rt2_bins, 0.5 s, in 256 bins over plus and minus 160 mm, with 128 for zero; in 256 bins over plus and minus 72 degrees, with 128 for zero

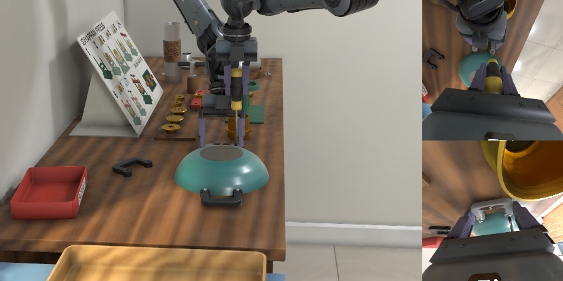R 70 -100 23, 26 43 -87, -86 51 0, 85. L 55 -56 173, 0 0 -100, -85 52 0, 30. Base. Camera 904 1323 643, -46 -82 -35, -87 49 -1

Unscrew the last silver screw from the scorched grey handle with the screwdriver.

0 128 128 128 128 128 128 52 128 127 134 128 129 156 254 128 128 128
